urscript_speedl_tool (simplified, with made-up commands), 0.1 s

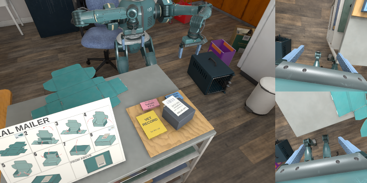R -26 576 951, 0 100 0, -95 0 -31, 110. L 322 617 923, 0 100 0, -95 0 -31, 110. Base. Camera 757, 0 72 69, 100 0 0

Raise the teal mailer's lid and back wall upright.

right: speedl(in_tool([0.000, 0.000, 0.000, 0.00, 0.00, 0.00]), a=5)
right: rq_move(0)
left: speedl(in_tool([0.000, 0.000, 0.000, 0.00, 0.00, 0.00]), a=5)
left: rq_move(0)
set_base([0.003, -0.107, 0.03])
